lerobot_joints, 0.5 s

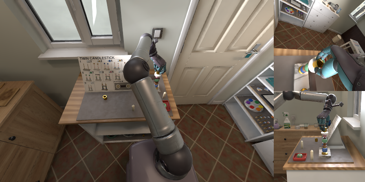R joints -26 56 -50 56 6 96 112, 609 -56 229, 0 0 -100, -58 -82 0, 24, tips 13 27 124, 24 66 125, 6 67 125, -10 43 56, -22 41 51. Torso joints 704. Base. Head -4 52. Camera 19 149 753, 62 -4 -79, -7 -100 0
{"j1.pos": -26.1, "j2.pos": 56.4, "j3.pos": -50.3, "j4.pos": 55.8, "j5.pos": 6.0, "j6.pos": 96.5, "j7.pos": 111.6, "grip.pos": 25, "thumb_x.pos": 13.1, "thumb_y.pos": 26.8, "thumb_z.pos": 124.1, "index_x.pos": 23.6, "index_y.pos": 65.7, "index_z.pos": 124.8, "middle_x.pos": 6.1, "middle_y.pos": 66.5, "middle_z.pos": 125.0, "ring_x.pos": -10.1, "ring_y.pos": 43.4, "ring_z.pos": 55.7, "little_x.pos": -21.8, "little_y.pos": 41.4, "little_z.pos": 51.0, "t1.pos": 703.6, "forward.pos": 0.0, "left.pos": 0.0, "turn_left.pos": 0.0, "pan.pos": -4.1, "tilt.pos": 51.6}

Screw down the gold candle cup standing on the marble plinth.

{"j1.pos": -34.7, "j2.pos": 35.3, "j3.pos": -44.1, "j4.pos": 88.4, "j5.pos": -11.0, "j6.pos": 46.2, "j7.pos": 67.8, "grip.pos": 35, "thumb_x.pos": 14.1, "thumb_y.pos": 21.8, "thumb_z.pos": 124.0, "index_x.pos": 23.6, "index_y.pos": 69.7, "index_z.pos": 124.8, "middle_x.pos": 6.1, "middle_y.pos": 71.0, "middle_z.pos": 125.0, "ring_x.pos": -10.1, "ring_y.pos": 41.9, "ring_z.pos": 58.7, "little_x.pos": -21.8, "little_y.pos": 40.4, "little_z.pos": 53.0, "t1.pos": 703.5, "forward.pos": -0.1, "left.pos": 0.1, "turn_left.pos": 0.0, "pan.pos": -4.1, "tilt.pos": 51.6}
